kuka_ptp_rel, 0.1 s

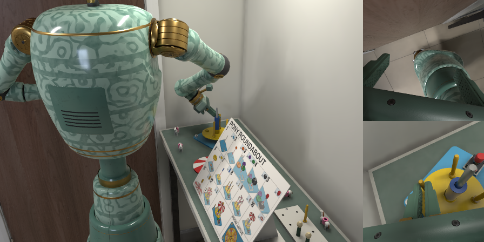R joints 58 28 -99 70 72 -112 -4, 456 -339 92, 10 -71 -70, -98 -18 4, 7. L joints 8 50 -60 131 47 -98 -88, 234 199 111, 21 -3 -98, -12 -99 0, 110. Torso joints 489. Base. Camera -1080 -507 866, 87 19 -46, 20 -98 -4

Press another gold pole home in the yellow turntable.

R: PTP_REL {A1 0.27, A2 0.41, A3 0.22, A4 1.83, A5 0.47, A6 -1.24, A7 1.60}
R: GRIP(0.0)
L: PTP_REL {A1 -0.12, A2 0.19, A3 -0.01, A4 0.10, A5 -0.18, A6 0.24, A7 -0.03}
